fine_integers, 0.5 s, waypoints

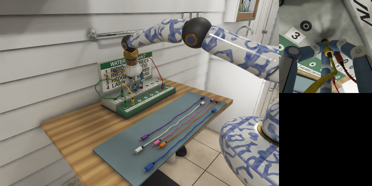R 693 160 78, 17 -21 -96, 53 -80 26, 7, tips 0 -9 145, 12 7 147, -9 7 146. Base. Camera -53 631 446, 76 -50 -42, -56 -83 -1
69267,16049,7802,27636,8393,1438,735,0,-928,14545,1205,744,14655,-943,672,14584,0,0,0

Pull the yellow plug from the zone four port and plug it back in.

69270,15938,5840,27641,8394,1412,1798,100,1039,13304,-1900,-1015,12192,1877,-737,12413,0,0,0
